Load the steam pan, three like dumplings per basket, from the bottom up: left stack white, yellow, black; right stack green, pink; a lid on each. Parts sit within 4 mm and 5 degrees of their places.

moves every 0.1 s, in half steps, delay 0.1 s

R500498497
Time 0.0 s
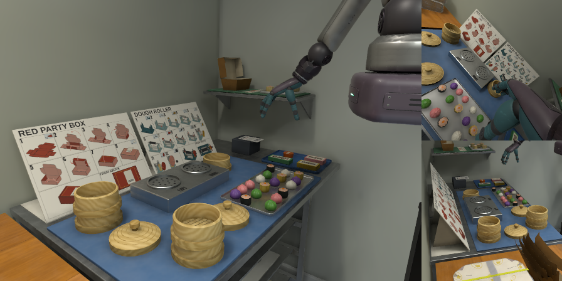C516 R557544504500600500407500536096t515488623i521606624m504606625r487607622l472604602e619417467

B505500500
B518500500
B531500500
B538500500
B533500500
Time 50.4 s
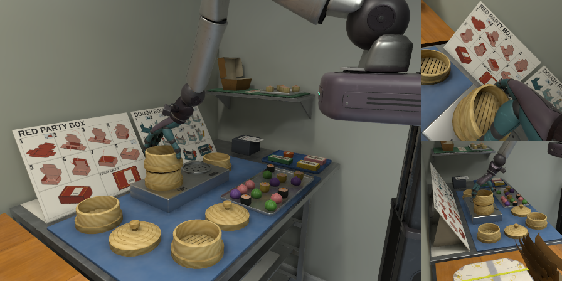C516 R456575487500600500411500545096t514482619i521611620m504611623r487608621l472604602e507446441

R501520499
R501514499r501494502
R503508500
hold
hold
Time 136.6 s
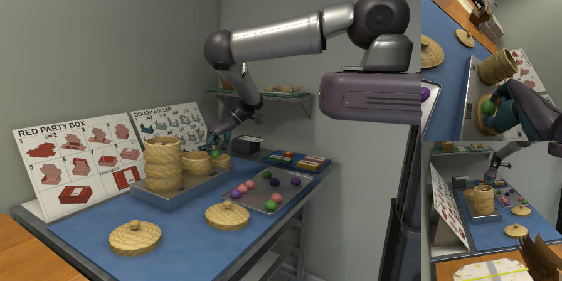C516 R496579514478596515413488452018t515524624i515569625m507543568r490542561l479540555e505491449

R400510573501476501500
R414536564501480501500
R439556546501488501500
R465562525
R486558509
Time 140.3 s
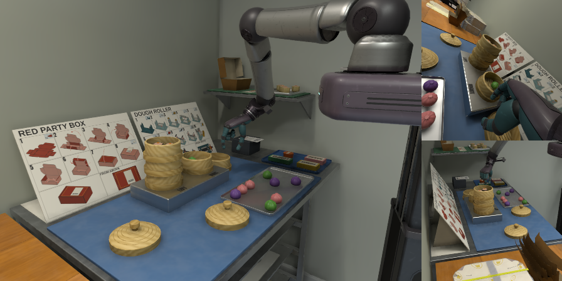C516 R520580528486599491403484481028t515517625i515577625m506543574r490540566l479539560e530472482

R630532506472538489500
R627538506473538491500
R622550506473538491500
R612570505477534492500
R591586504481526493500
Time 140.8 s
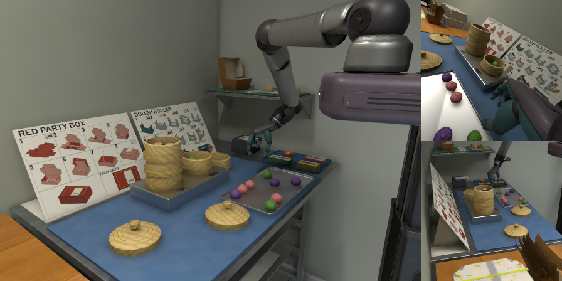C516 R548590530488596473401491513028t515517625i515577625m506543574r490540566l479539560e547481493

R557594502
R527590498
R508572497
R503550497
R501528499
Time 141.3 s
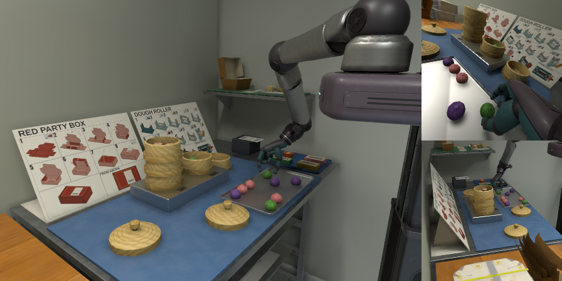C516 R555606530488594469402494520028t515517625i515577625m506543574r490540566l479539560e556496494

hold
hold
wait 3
Rt500505500i500495500
hold
Rt500505500i500495500
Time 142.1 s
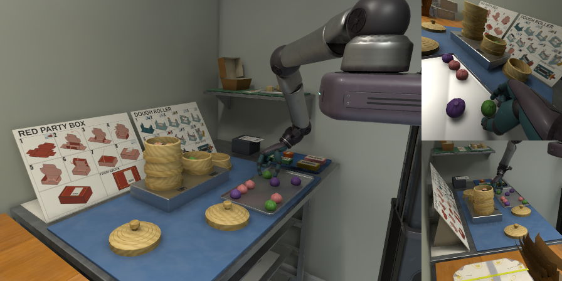C516 R555608530488595470402494520024t515519625i515574625m506543574r490540566l479539560e557497494

Rt500505500i500495500
Rt500501500i500498500
Rt500503499i500496499m500500498r500500499l500500498
Rm500500497r500500497
Rt500506499i500494499l500500497
R500494497m500500497r500500497
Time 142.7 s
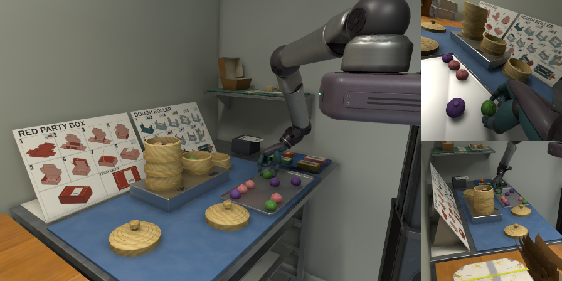C516 R555608530488595470402494520020t515522624i515571625m506543571r490540563l479539557e557497494

R500482497r500501498l500501498
R494464497m500501498
R480442495
R456428491500496500500
R426420484500492500500
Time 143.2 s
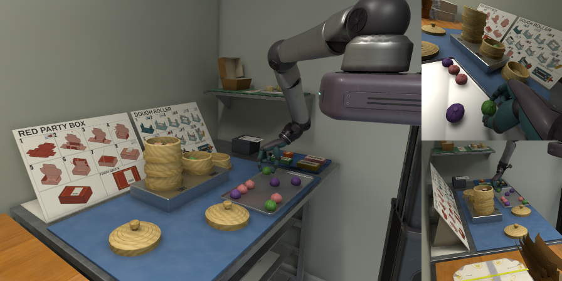C516 R554602530488595470402494520019t515523624i515570625m506544569r490541561l478540556e555493494

R401424479500488500500
R384430477500486500500
R376440475500486500500
R372446477500486500500
R371450476499486501500
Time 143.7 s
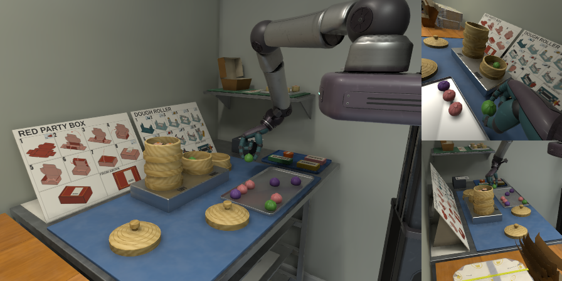C516 R532588526490595469401494512019t515523624i515570625m506544568r490541561l478540556e540480489

R369454474499486501500
R369456474500486500500
R367460474500486500500
R367464474500486500500
R365474473500486500500
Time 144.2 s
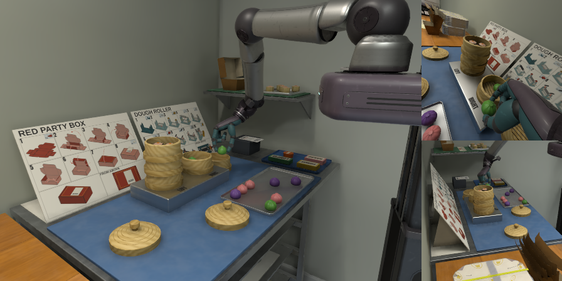C516 R503579521494594468400494501019t515523624i515570625m506544568r490541561l478540556e525472478

R374494476501488501500
R398532479501490501500
R430562486
R464574491
R484566496
